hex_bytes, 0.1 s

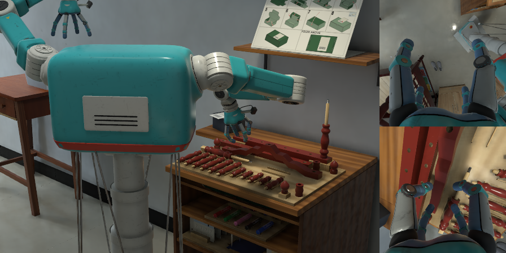R 197 635 1904, 33 93 15, -87 36 -33, 54, tips 0 -34 123, 34 0 123, 0 33 123, -34 0 123. L -463 242 2003, 0 100 0, 99 0 -11, 126, tips 0 73 123, 73 0 123, 0 -73 123, -73 0 123. Base. Camera 746, 0 30 95, 100 1 0

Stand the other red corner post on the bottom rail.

79988881D74982C898924800800800800800800800800800800800800800800800800800800000800800800800800800800800800800800800800800800
